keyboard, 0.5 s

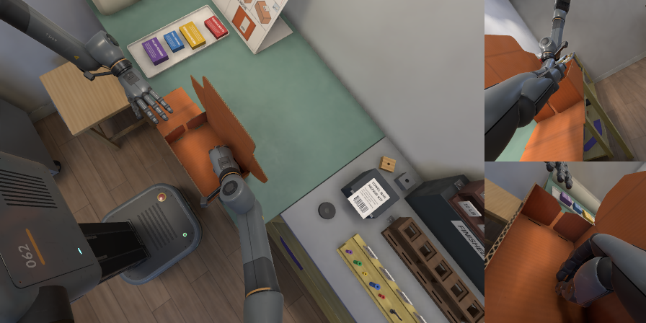R -38 794 189, -6 98 19, -30 -20 93, 2, tips 17 40 123, 24 58 125, 6 58 125, -14 59 121. L -267 770 349, 28 88 -39, -65 47 60, 28, tips 59 -103 74, 33 -143 96, 6 -153 102, -22 -145 97. Base. Camera 1595, 5 97 23, 100 -6 0

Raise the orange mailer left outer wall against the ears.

R> z23 thumb 0 -6 0 L> z48 thumb -7 92 50 index -4 35 27 middle 0 40 23 ring 3 27 20
